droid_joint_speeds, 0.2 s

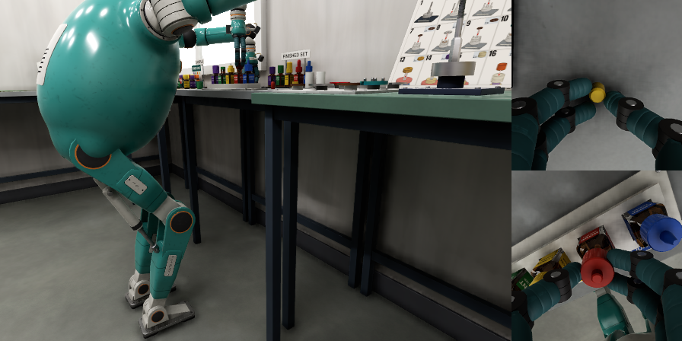R joints 130 58 -75 117 111 -90 -156, 401 -63 961, 0 0 -100, -43 -90 0, 18, tips 0 -19 145, 12 16 146, -12 15 146. L joints 113 54 -73 77 -86 93 -121, 606 163 878, 0 0 -100, -98 -19 0, 8, tips 0 15 146, 12 -12 147, -12 -8 147. Torso joints 371. Base. Camera -270 -1100 883, 56 78 -28, 81 -58 -2

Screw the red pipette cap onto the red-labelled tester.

[-0.05, -0.02, -0.02, 0.03, -0.06, 0.04, 0.02, 0.98, 0.000, 0.000, 0.000, 0.000, 0.000, 0.000, 0.000, 0.000, 0.000, 0.00, 0.00, 0.00, 0.00, 0.00, 0.00, 0.00, 1.00, 0.000, -0.063, -0.029, 0.000, 0.051, -0.017, 0.000, 0.023, -0.020, 0.000, 0.000, 0.000, 0.00]
